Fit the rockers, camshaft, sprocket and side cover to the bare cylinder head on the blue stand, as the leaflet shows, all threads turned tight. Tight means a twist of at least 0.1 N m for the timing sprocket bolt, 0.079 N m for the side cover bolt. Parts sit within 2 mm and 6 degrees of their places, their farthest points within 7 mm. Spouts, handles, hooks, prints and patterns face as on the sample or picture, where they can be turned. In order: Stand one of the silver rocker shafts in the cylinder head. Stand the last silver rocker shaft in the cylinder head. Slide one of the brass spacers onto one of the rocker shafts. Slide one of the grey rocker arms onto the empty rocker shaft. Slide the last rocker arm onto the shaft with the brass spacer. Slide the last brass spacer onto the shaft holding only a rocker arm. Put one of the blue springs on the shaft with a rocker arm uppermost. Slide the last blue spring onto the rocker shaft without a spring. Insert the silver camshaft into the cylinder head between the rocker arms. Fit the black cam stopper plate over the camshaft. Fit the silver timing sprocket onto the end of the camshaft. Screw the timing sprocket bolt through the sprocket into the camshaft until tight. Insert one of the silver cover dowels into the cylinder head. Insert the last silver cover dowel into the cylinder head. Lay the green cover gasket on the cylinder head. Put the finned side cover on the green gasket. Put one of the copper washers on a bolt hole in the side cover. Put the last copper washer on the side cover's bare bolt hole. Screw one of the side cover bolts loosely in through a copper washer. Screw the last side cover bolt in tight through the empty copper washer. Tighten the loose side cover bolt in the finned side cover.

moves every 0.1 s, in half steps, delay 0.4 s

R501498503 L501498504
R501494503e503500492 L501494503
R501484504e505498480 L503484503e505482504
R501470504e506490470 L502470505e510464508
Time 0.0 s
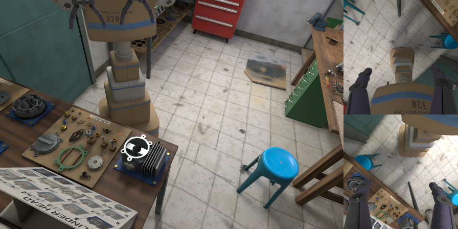C549 R410625491500600499594500535126t500426646i500574647e356555508 L468616495500600500407500464126t500575646i500426647e486557554

R502456505e507478473 L502456505e508454509
R503446503e508464488 L501446504e502452507
R501446503e506456500 L501446503e501456504
R501450504e506456502 L501450503e501456503
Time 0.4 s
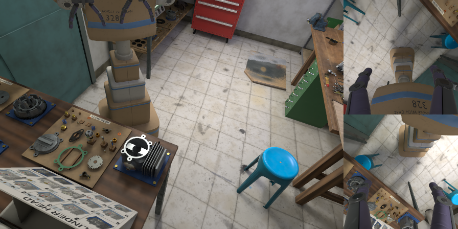C549 R410623491500600500594500535126t500426646i500574647e356555506 L468614495500600500406501465126t500575646i500426647e486556555

R501454504e504458499 L503456503e502458501
R501458503e503460499 L502458505e503460499
R501458503e503458499 L501456503e503458499
R501454503e503456499 L501454503e502456501
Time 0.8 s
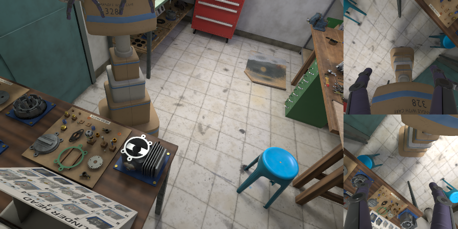C549 R410612491500600500594500535126t500426646i500574647e357548504 L468603495500600500406501465126t500575646i500426647e487546557

R501456503e503458499 L501456504e503458499
R503458503e503460499 L502458505e501460498
R502456505e503458499 L501456503e501460498
R501456504e503460499 L501458503e503458499
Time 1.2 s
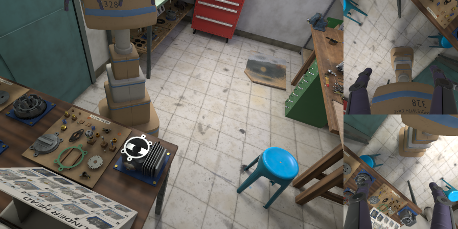C549 R410604491500600500594500535126t500426646i500574647e357539504 L468594495500600500406500465126t500575646i500426647e487536558

R501462503e501462496 L502462505e503460499
R501470503e499466491 L502470505e505460498
Le503476497
L501496503
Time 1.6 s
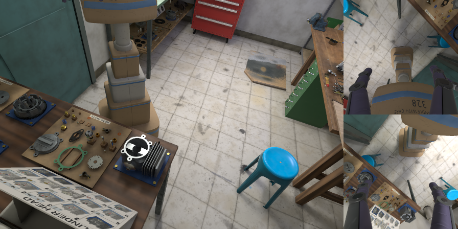C549 R410595491500600500594500535126t500426646i500574647e357530504 L468585495500600500407500464126t500575646i500426647e488527558

hold
hold
hold
hold
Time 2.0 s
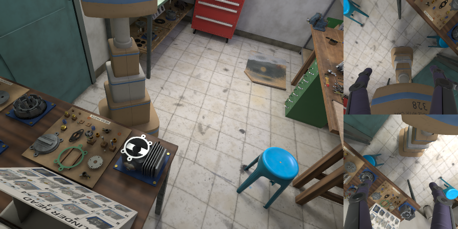C549 R410590491500600500594500535126t500426646i500574647e357523503 L468581495500600500406500465126t500575646i500426647e489519559

B501501500
B504502499
B509504497
B513505496
B516507495
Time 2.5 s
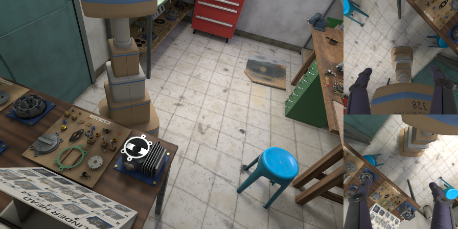C549 R410590491500600500594500535126t500426646i500574647e357524503 L468581495500600500407500465126t500575646i500426647e489519559

B519509494
B524511493
L502496505 B527512492
B530514491
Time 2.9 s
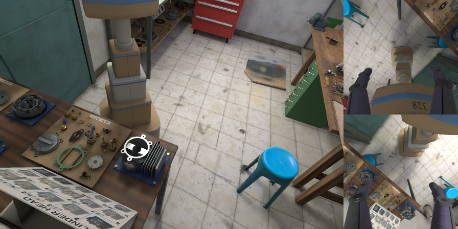C549 R413590488500600500594500534126t500426646i500574647e359523501 L470581491500600500406500465126t500575646i500426647e491519555

B533515490
B536516489
R501496504 B539517488
B540518487
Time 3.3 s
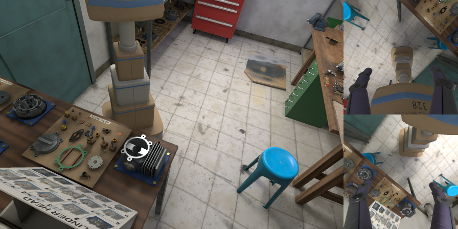C549 R419590480500600499595500532126t500426646i500574647e365523495 L477581483500600500405500467126t500575646i500426647e498519547

B543520487
B545520486
B546520486
B548521485
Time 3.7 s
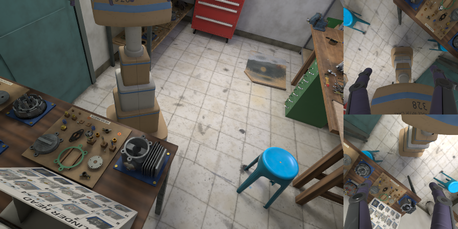C549 R428590468500600500596500529126t500426646i500574647e374523485 L486581469500600500404500471126t500575646i500426647e509519533

B549522485
B550522485
B549522486
B548522486
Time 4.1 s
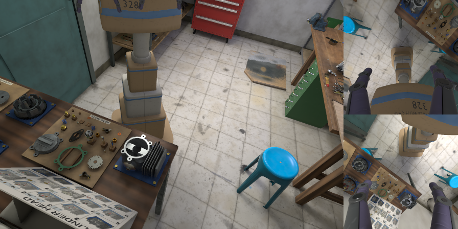C549 R438590454500600500597500525126t500426646i500574647e385523473 L496581452500600500403500475126t500575646i500426647e522519515

B549522485
B548521485
B547520486
B547521486
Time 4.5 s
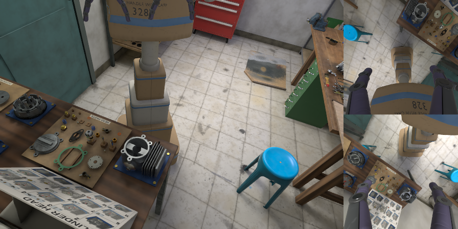C549 R449590437500600500598500520126t500426646i500574647e396523459 L506581433500600500402500479126t500575646i500426647e535519495

B543520487
B541518487
B540518487
B536516489
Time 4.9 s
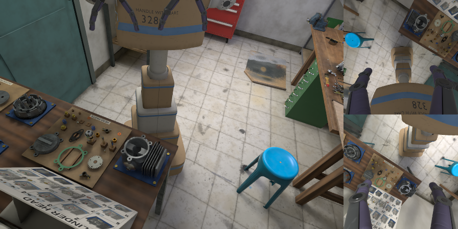C549 R458590421500600499599500516126t500426646i500574647e407523445 L516581414500600500401500483126t500575646i500426647e547519475

B534516490
B531514491
B529513491
B525511492
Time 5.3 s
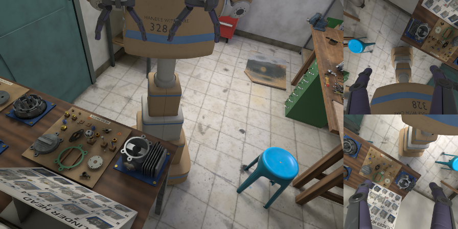C549 R466590406500600500599500512126t500426646i500574647e416523432 L523581397500600500401500487126t500575646i500426647e557519457

B521510493
B518508494
B514506496
B511505497
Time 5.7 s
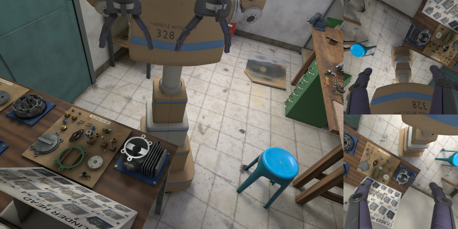C549 R471590395500600500600500510126t500426646i500574647e422523422 L528581384500600500401500490126t500575646i500426647e564519442

B507503498
hold
hold
hold
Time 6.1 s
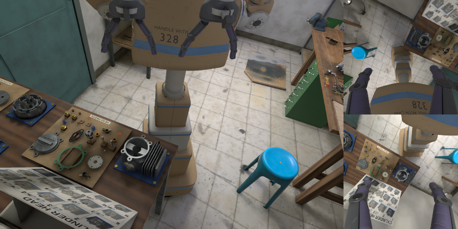C549 R474590389500600500600500508126t500426646i500574647e425523416 L531581378500600500400500491126t500575646i500426647e568519434

L511498504
L527500503
L547498504
L563498507
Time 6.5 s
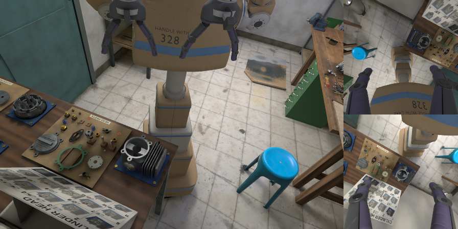C549 R474590388500600500600500508126t500426646i500574647e426523415 L531581377500600500400500491126t500575646i500426647e568519432

L579498510
L590496514e554486510
L601496514e560490504
L604498512e559494506
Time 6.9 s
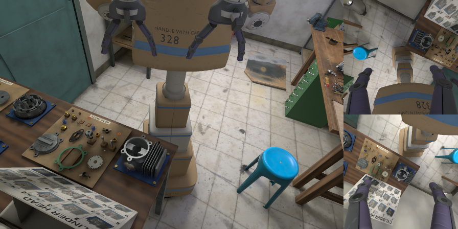C549 R474590388500600500600500508126t500426646i500574647e427523414 L538581377500600500400500491126t500575646i500426647e572518433

L604498512e557496507
L599498513e553500506
L585498510e542502502
L569498509e532504498
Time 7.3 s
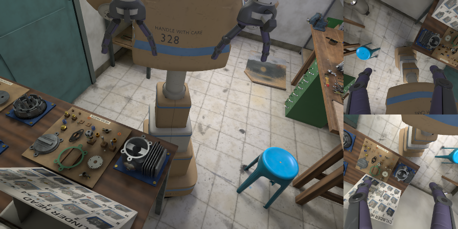C549 R474590388500600500600500508126t500426646i500574647e426523415 L557581379499600500400499491126t500575646i500426647e584514436

L549498506e520504496
L530498506e510504495
L513498505
L503498503
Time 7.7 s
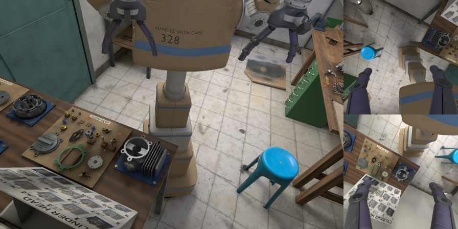C549 R474590388500600500600500508126t500426646i500574647e426523415 L576581381499600500400499491126t500575646i500426647e597514438

hold
hold
hold
hold
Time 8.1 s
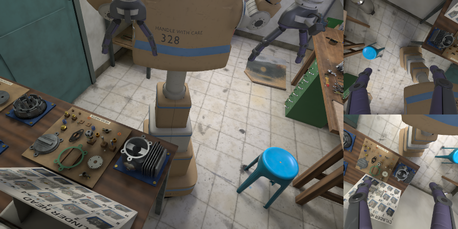C549 R474590388500600500600500508126t500426646i500574647e426523415 L582581381500600500400500491126t500575646i500426647e601514438

L501496504
hold
hold
hold
R496502499500502500500
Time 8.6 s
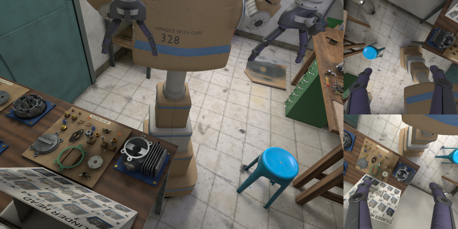C549 R474590388500600500600500508126t500426646i500574647e426523415 L582581381500600500400500491126t500575646i500426647e601514438

R478516484498508499500
R446540460496518499500e458528488
R408574441495528496500e431548485
R379606441497534497500e412568486
R363632461498538499500e405582495
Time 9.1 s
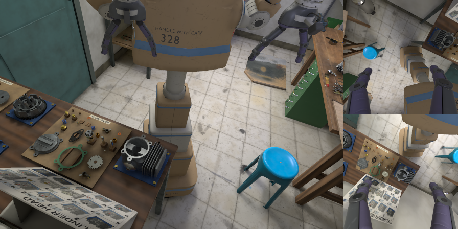C549 R474591387500600500600500507126t500426646i500574647e426524414 L582581381500600500400500491126t500575646i500426647e601514439

R367644488499538502500e408588504
R391634515501534503500e424582512
R423604528503526503500e445564513
R457564526503516503500e470540507
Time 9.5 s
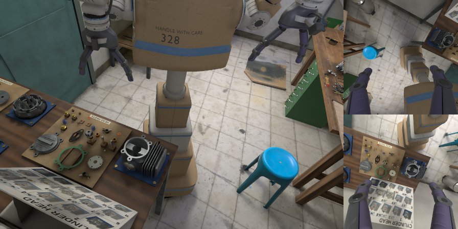C549 R453609376502600498599498486126t500426646i500574647e413533412 L582581381500600500400500491126t500575646i500426647e601514438

R487522514e491514501
R498504506
hold
hold
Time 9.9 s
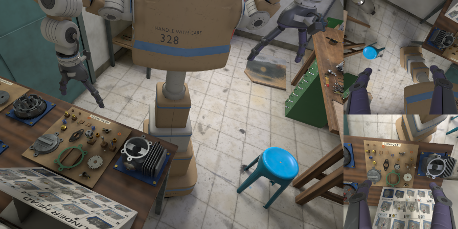C549 R432634378501600500594499465126t500426646i500574647e396550414 L581580381500600500400500491126t500575646i500426647e601514439

hold
hold
R505494504
hold
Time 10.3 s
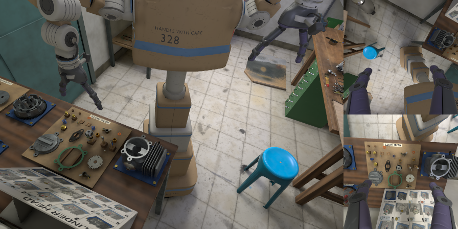C549 R431636378500600500593500463126t500426646i500574647e395552415 L582581381500600500400500491126t500575646i500426647e601514439

R505494504
hold
hold
hold
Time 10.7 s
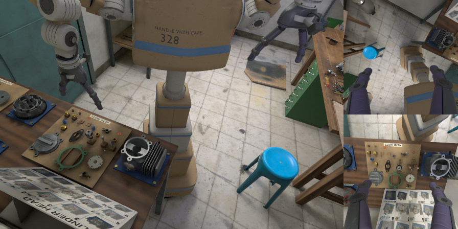C549 R431636379500600500593500464126t500426646i500574647e395552415 L582581381500600500400500491126t500575646i500426647e601514439

hold
L503498503
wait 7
R504486501t500510500i500490500
R508482501500502500500t500512500i500488500
R521512495500510500500t500511500i500489500
R536550489500516500500t500508499i500490499
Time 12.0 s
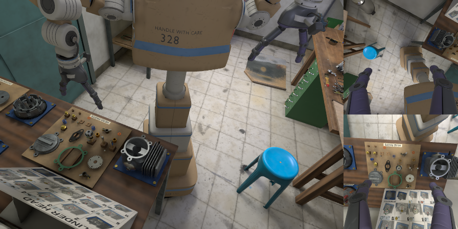C549 R432636379500600500593500464126t500426646i500574647e395552414 L582581381500600500400500491126t500575646i500426647e601514439

R543572485498518499500t500506500i500489500
R546580484498520499500t500505500i500489500
R545582486498520499500t500506500i500488500e533546442
R545582486498520499500t500507500i500489500e535560442
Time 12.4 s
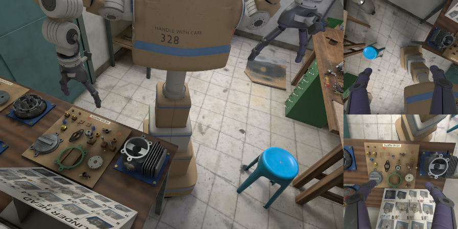C549 R433635378500600500592500461108t500437646i500562647e396551413 L582581381500600500400500491126t500575646i500426647e601514439

R545582486498520499500t500508500i500489500e535566447
R543580485498520499500t500508500i500488500
R536568489498518499500t500508500i500488500
R528558493498514499500t500508500i500488500
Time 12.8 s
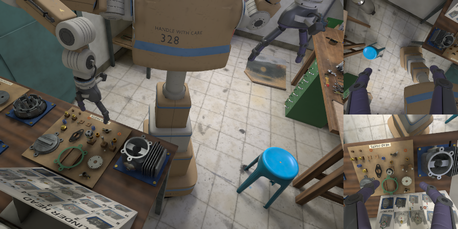C549 R442652374500600500586500448087t500445646i500549647e403558401 L582581381500600500400500491126t500575646i500426647e601514439

R516544497498508499500t500508500i500488500
R504528501497504501500t500511500i500487500
R501514503t500512500i500494500
Rt500512500i500495500
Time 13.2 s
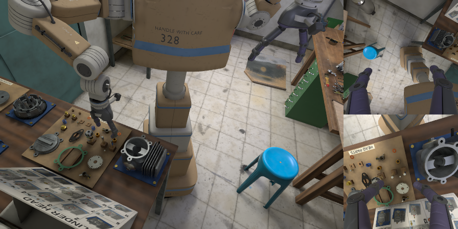C549 R451669371500600500578500437063t500455646i500535647e411570391 L582581381500600500400500491126t500575646i500426647e601514439

Rt500513500
Rt500504499i500491498
Rt500512495i500479491
R501502503t500503500i500501500
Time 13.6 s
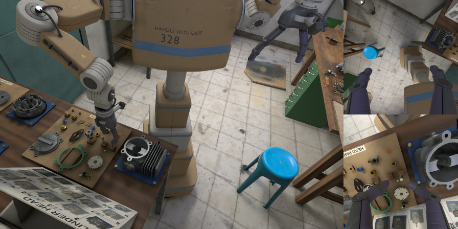C549 R453677370499600500575500434037t500468646i500521647e414576388 L582581381500600500400500491126t500575646i500426647e601514439

R501516503501500498500
R503526503499500497500i500511504
R501526503
R501520503
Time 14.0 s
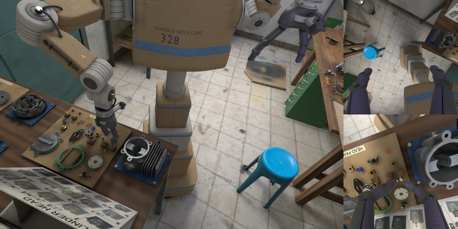C549 R453677370499600499575500434015t500480645i500511644e414576388 L582581381500600500400500491126t500575646i500426647e601514439

hold
hold
hold
hold
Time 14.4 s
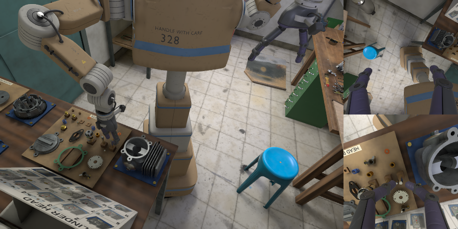C549 R453682370500600499575499434020t500481646i500518646e414579388 L582581381500600500400500491126t500575646i500426647e601514439

R503498503
hold
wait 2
Rt500505500i500495500
hold
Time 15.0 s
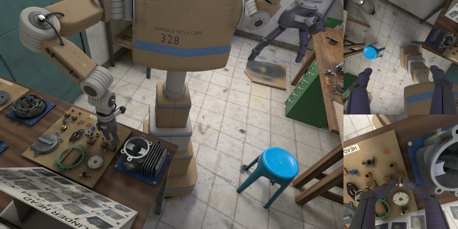C549 R453683370500600499575499434021t500481646i500518646e414580388 L582581381500600500400500491126t500575646i500426647e601514439

Rt500505500i500495500
Rt500505500i500495500
Rt500505500i500495500
Rt500505500i500495500
Rt500507497i500489495
Rt500514492i500478488
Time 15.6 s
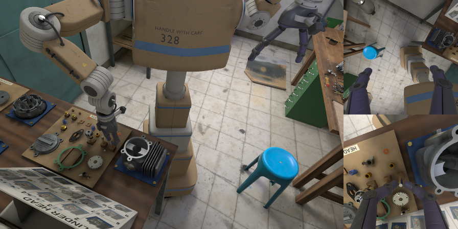C549 R453684370501600499575499434011t500486646i500514647e414580388 L582581381500600500400500491126t500575646i500426647e601514439

Rt500520488i500469481
Ri500471483
Rt500520489i500471483
hold
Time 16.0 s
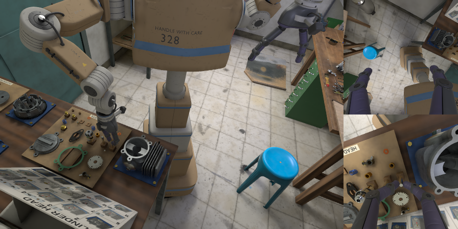C549 R453683370501600499575499434006t500489647i500512647e414580388 L582581381500600500400500491126t500575646i500426647e601514439

hold
R501480503
R502460501500498500500
R510436497500496500500
R520418492500492500500
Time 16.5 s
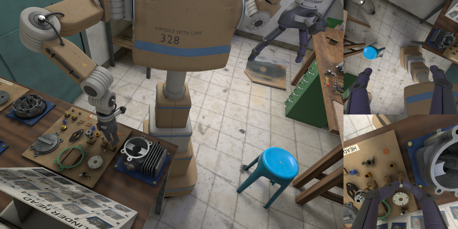C549 R453684370501600499575499434003t500490645i500510646e414580388 L582581381500600500400500491126t500575646i500426647e601514439

R536410483500486500500
R551416473502484501500
R569446460501484503500
R581476454499484502500
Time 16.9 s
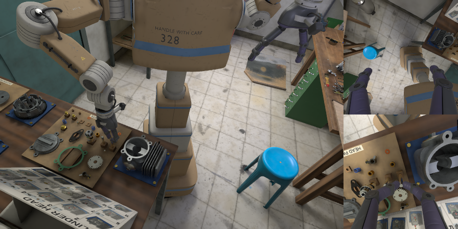C549 R454676369501600499576498435003t500490645i500510646e413576389 L582581381500600500400500491126t500575646i500426647e601514439

R578498457500484500500
R560508466500486500500
R534518482
R510522495498496499500
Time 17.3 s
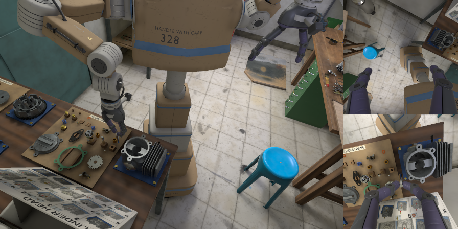C549 R464661364500600499582499443003t500490645i500510646e421567386 L582581381500600500400500491126t500575646i500426647e601514439

R499516502
hold
hold
hold
